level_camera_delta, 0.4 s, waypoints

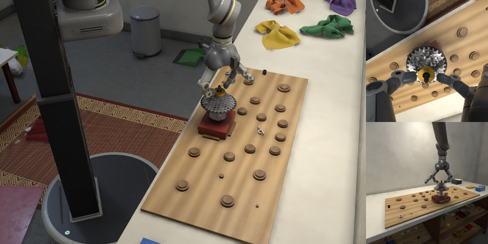R 116 755 1083, 0 100 0, 78 0 63, 42, tips 0 -34 158, 30 125 157, 0 31 160, -30 122 159. Base. Camera 924, 0 64 77, 100 1 0

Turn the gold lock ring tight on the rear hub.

R500500499500475500501t500500500i500500499m500500500r500504496 B500500500
